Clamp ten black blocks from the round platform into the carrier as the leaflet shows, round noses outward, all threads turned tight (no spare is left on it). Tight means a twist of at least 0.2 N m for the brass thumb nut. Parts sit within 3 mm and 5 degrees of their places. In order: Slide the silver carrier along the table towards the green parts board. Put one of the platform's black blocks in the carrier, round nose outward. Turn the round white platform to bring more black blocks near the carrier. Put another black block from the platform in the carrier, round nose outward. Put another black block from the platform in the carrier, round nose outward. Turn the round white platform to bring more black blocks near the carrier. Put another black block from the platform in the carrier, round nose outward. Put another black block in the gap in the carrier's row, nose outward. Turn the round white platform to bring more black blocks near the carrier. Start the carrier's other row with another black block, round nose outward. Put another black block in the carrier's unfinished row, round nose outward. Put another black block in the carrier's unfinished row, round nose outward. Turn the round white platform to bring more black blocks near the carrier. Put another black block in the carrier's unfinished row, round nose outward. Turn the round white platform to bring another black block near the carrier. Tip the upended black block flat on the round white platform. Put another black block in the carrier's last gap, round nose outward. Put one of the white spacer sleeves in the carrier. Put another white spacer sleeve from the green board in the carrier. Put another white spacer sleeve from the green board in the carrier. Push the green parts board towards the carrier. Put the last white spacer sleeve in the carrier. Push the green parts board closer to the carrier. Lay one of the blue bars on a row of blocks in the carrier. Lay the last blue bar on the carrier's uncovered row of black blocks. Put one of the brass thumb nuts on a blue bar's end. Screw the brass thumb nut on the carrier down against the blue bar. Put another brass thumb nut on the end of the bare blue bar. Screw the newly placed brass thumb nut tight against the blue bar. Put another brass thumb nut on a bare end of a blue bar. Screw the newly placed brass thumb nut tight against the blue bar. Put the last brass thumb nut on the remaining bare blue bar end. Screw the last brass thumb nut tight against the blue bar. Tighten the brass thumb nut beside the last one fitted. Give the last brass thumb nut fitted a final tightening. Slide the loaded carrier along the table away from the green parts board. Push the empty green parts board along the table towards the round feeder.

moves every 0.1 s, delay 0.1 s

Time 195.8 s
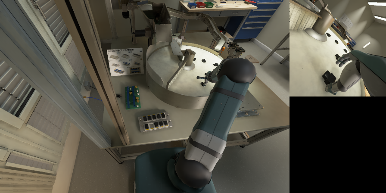C551 R623664418511598518549479585069t515505625i524589625m507589625e572562323

R516500507500502500500
R515500509
R513500511
R511500514
R508500515
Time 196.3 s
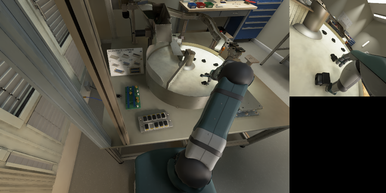C551 R630664422511598517551480584069t515505625i524589625m507589625e575567325

R505500516
R502500517501499500500
R499500517
R498499514500499500500
R499496507
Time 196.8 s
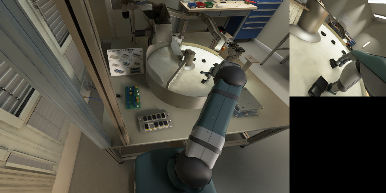C551 R632664431510598518550480584069t515505625i524589625m507589625e577573329

R501491501
R499487497500500500500
R493486494499501502500
R483490487497501505500
R475496481495501507500
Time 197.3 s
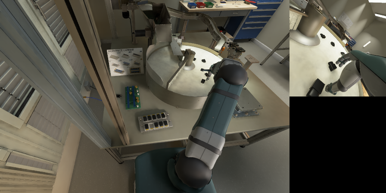C551 R630659430508598517550482584069t515505625i524589625m507589625e576571329

R475499481494501507500
R481500485495501506500
R490500492
hold
R499500500
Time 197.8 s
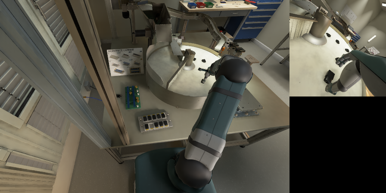C551 R620658423500600510553492584069t515505625i524589625m507589625e572563325

hold
R500501500t500505500i500495500m500495500
R500508500499499499500t500510500
R500515500499498499500t500504500i500495500m500495500
R500518500499498499500t500504500i500495500m500495500
R500515500t500503500i500495500m500495500
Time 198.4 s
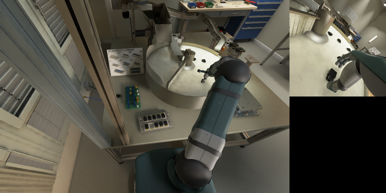C551 R620663423501600508552493585058t516511625i524584625m507584625e572565326

R500509500t500502500i500499500m500499500
Rt500507499i500497500m500497499
Rt500501500i500499500m500499500
Rt500504500i500496500m500496500
Rt500504500i500494500m500495500
Rt500511500i500488500m500488500
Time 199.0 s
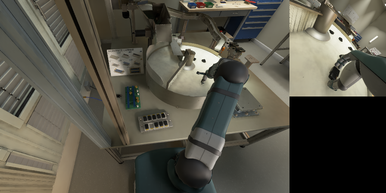C551 R620666423501600508551493586049t516516624i524579625m507579625e573567327

Rt500504500i500495500m500495500
Rt500504500
Rt500507498i499499499m499499499
Rt500510498i499497499m499497499
R500499500i499496499
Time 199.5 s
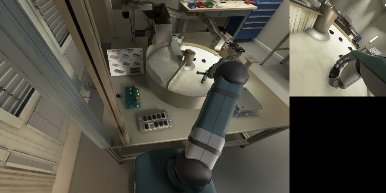C551 R620666423501600508551493586036t515522624i524572625m507573625e573567327

R500492500t501509499i500494499m500495499
R500485500
R500482499
R500484500m500495499
R500490500
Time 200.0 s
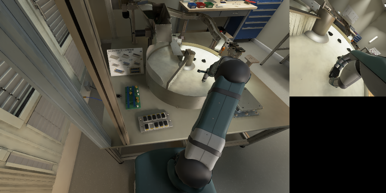C551 R620661423501600508551492586034t515523624i524572625m506572625e572565326

hold
hold
R490499493500499500500
R479498486500498500500
R468495478500497500500
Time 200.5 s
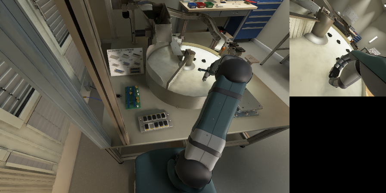C551 R618659421501600508551493586034t516523625i524572625m506572625e570562324

R460495473499496501500
R456495471499495501500
R455495470499495501500
R455495470498495501500
R454495470498494501500
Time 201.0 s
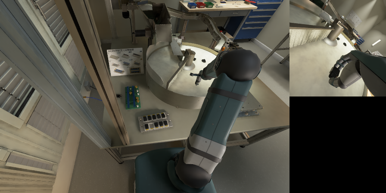C551 R598656408500600508545493589034t516523625i524572625m506572625e561549315

R454495470499494501500
R454495470499494501500
R453497470498493501500
R453499470498492501500
R454503471499492501500
